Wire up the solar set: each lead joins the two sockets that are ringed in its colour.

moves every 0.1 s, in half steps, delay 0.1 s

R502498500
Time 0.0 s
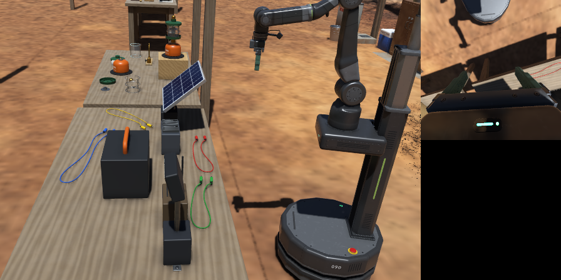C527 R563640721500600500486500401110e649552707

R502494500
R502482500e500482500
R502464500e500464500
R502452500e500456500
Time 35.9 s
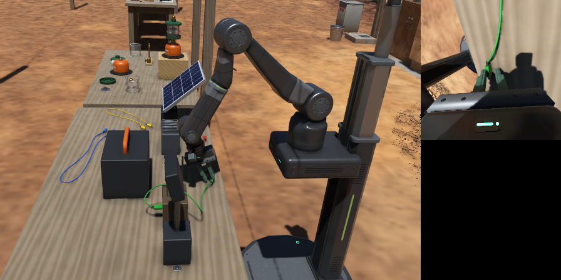C527 R511715587539592499408539504020e522574582

R514504501
R512506502
R510506502
R508506502
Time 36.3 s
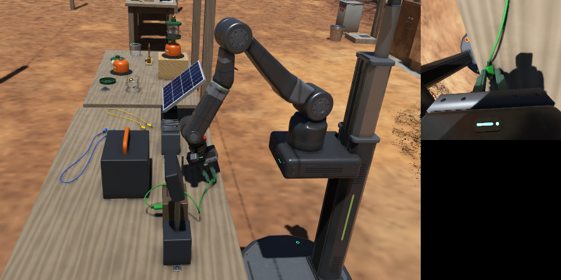C527 R513715587540592499408540504020e522574582

R504508500500500504500
R502506500500500506500
R506500502500498506500
R508500502501498514500
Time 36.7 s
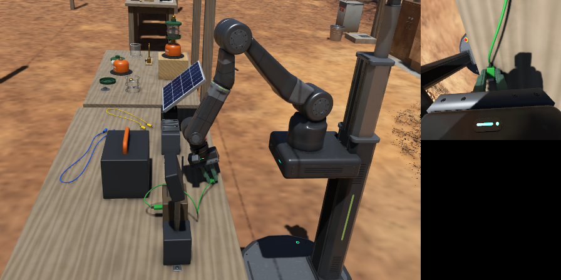C527 R514717587537593499407537504020e522574581

R508502500501500522500
R508504500501500528500
R506504502501500532500
R506504502501500532500
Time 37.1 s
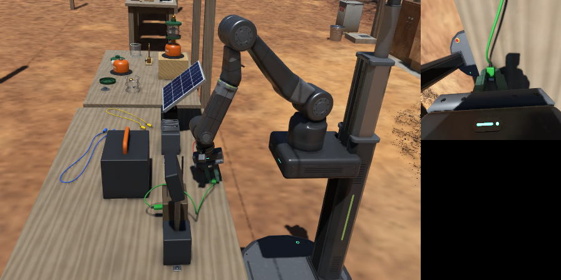C527 R515717587521598499402521503020e527570579

R506504502503500530500
R506502502515500519500
R504498500526498507500
R502496498530498503500
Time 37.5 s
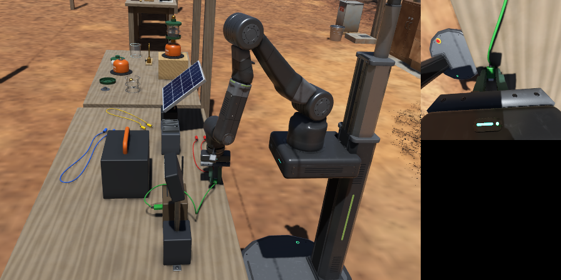C527 R516718587504600507400504504020e530570572

R500496500532500503500
R500496502532500501500
R500496502532500501500
R502496504534500503500
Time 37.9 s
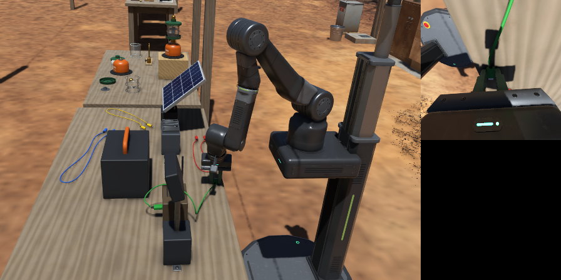C527 R516717587503595530400502504020e533573563

R500494502532500503500
R500496500518500501500
hold
hold
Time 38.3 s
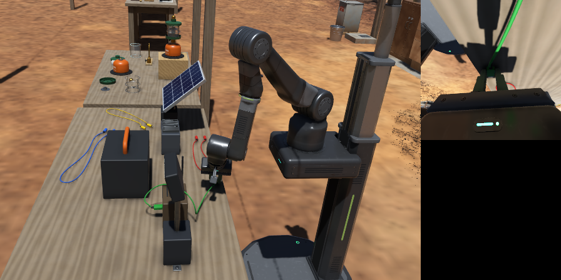C527 R516717586502588547400500504020e534576557

R502498504500500500500
hold
R502498502500500500497
hold
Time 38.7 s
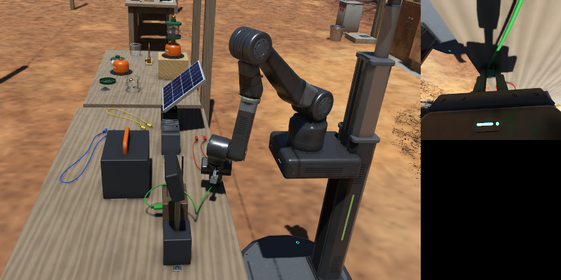C527 R516717587502588547400500504020e534576557

hold
hold
hold
R502500502
R502502502
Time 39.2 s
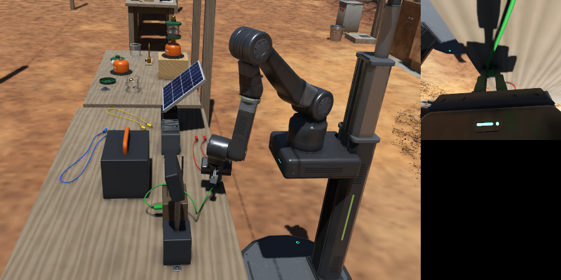C527 R516717587502588547400500504017e534576557

hold
R502504502
hold
hold
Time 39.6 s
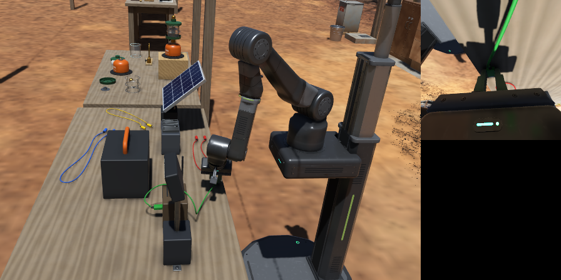C527 R516717587502588547400500504018e534576557

hold
R500482500500496500491
R494460498498488500491
R475442487496474500491
R453436474496462500500
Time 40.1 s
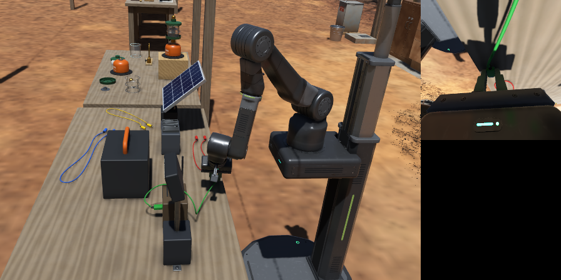C527 R515712586499589546400500497017e538569560

R428434461494454498500
R414432451490448498500
R408434448490442496500
R408436444492436496500
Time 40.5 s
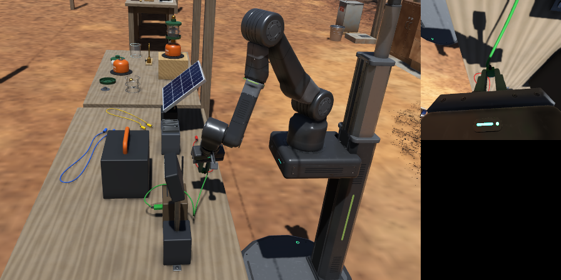C527 R499697577485591538408500462017e544560566

R412436439494428498500
R417436435496422498500
R425442431500420500500
R429450425500420504500
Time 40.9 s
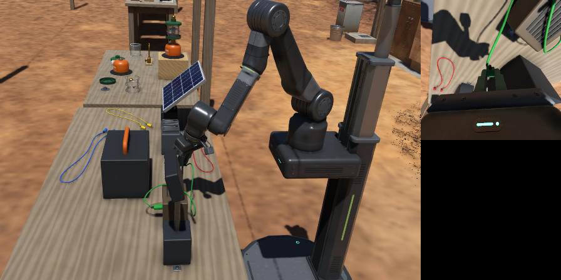C527 R480684563470593522441500419017e548556570

R427464421500420506500
R425476421500422506500
R427482431500432504500
R436482442500444502500
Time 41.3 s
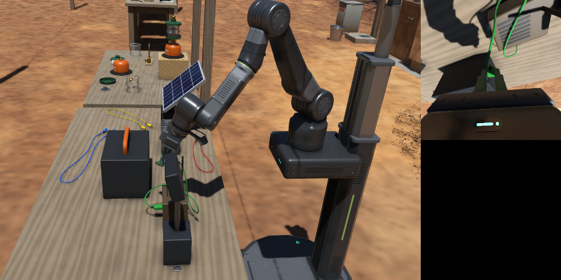C527 R464677545460592502495500400017e545558569

R454486460500456502500
R475490477500468500500
R490494490500482500500
hold
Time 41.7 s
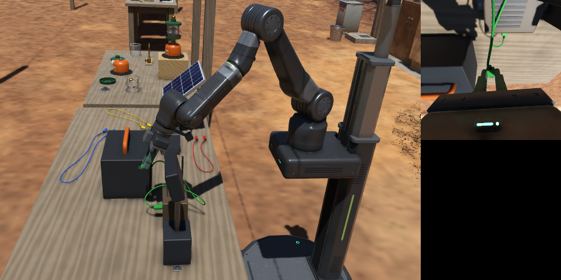C527 R455675537461592490524500403017e542560569

hold
hold
B503500500
B511499500
B524498500
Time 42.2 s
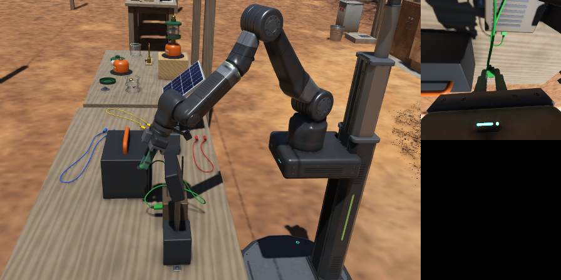C527 R454675537461591490525500403017e540561568

B537496500
B548496499
B556495499
B561495499
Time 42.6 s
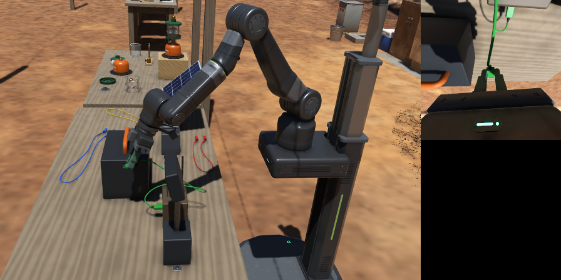C527 R437675537461591490525500403017e521561568

B563494500
B562494499
B559495499
B553496499
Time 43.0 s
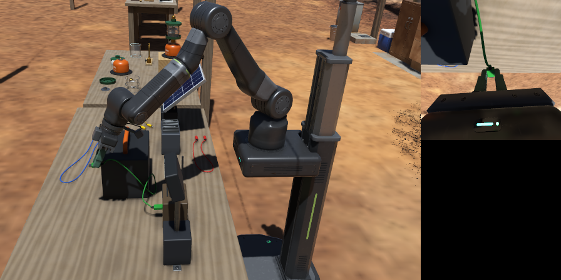C527 R409675537461592490524500403017e494560568

B544496500
B533497500
B521498500
B509499499
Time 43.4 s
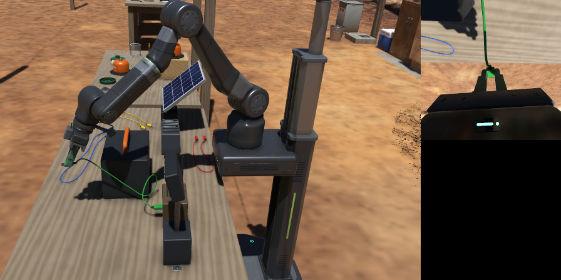C527 R391675536461592490524500403017e479560567

hold
hold
hold
hold
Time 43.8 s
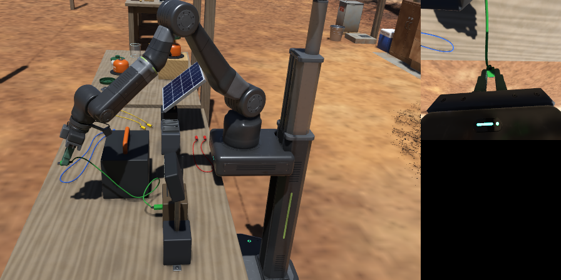C527 R390675537461591490524500403017e478560568

hold
hold
hold
R500498504500486500500
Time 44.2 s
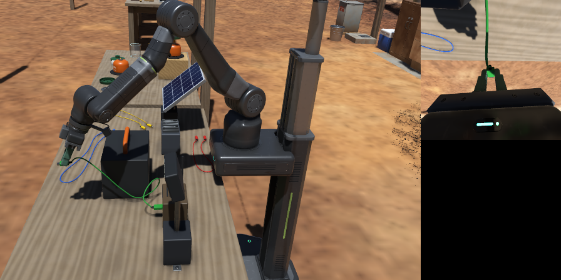C527 R390675537461591490524500403017e478560568

R500500504500470502500
R500500506498456502500
R502502508498446502500
R502502510498436502500
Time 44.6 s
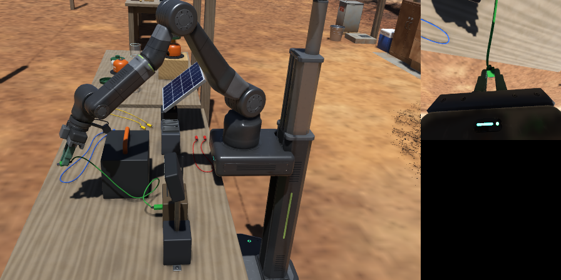C527 R390675537464591478552500415017e476560571

R502502510498430502500
R502502512498426502500
R502502512496420502500
R504502512496418502500
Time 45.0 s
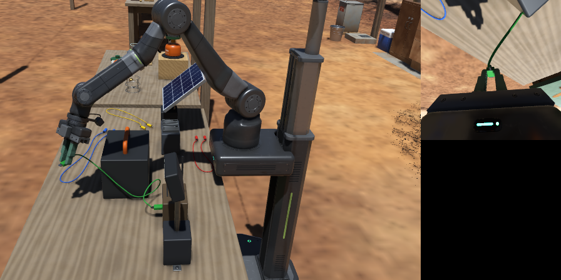C527 R390676540480590461589500454017e470562578

R507504514496418500500
R509504516496418500500
R509506518496418500500
R511512522498418500500
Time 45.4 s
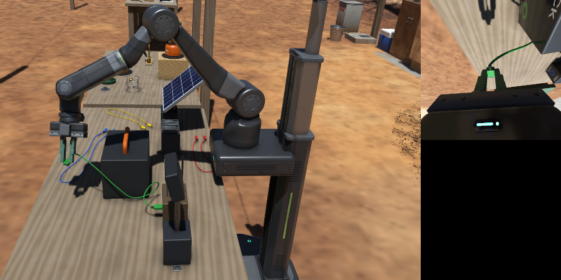C527 R391678543507589454599500514017e462569581

R513520524498418500500
R515528527498418500500
R519534529500418500500
R519538531500418500500
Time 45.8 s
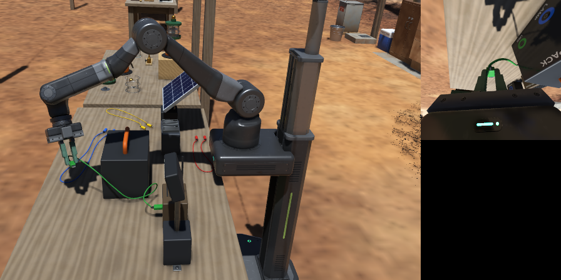C527 R394684548532588466573500568017e453581580

R517538531500418500500
R517542535500418502500
R519548535500420502500
R525558533500432500500
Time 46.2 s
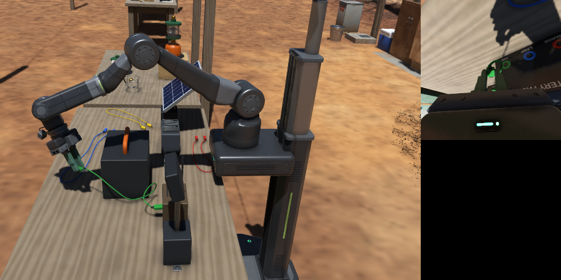C527 R397693555546588490520500598017e449592574

R529566529500446500500
R527560523500464502500
R525544515500478502500
R520524509500490500500
